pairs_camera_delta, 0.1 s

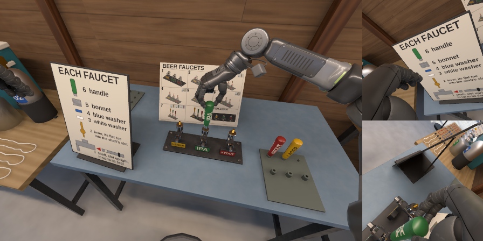R 103 -61 556, 1 70 71, -100 1 1, 23, tips 13 29 123, 24 68 125, 6 66 124, -10 40 62, -21 40 56. L -323 -21 293, 0 70 72, 16 71 -69, 96, tips 15 12 123, 21 -106 124, 4 -106 125, -13 -107 122, -28 -104 102. Base. Head -9 45. Camera 618, 0 -70 -71

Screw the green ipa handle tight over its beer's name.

R: position x=+0 y=+1 z=+0 rotation rx=+0.5 ry=+18.2 rz=+19.3 grip=-15 thumb thumb_x=+5 thumb_y=+25 thumb_z=-9 index index_x=-2 index_y=-13 index_z=-4 middle middle_x=-1 middle_y=-12 middle_z=-4 ring ring_x=+0 ring_y=+0 ring_z=-3 little little_x=+0 little_y=+0 little_z=-1 | L: position x=-1 y=+0 z=+0 | base forward=+0 left=+0 turn_left=+0.0
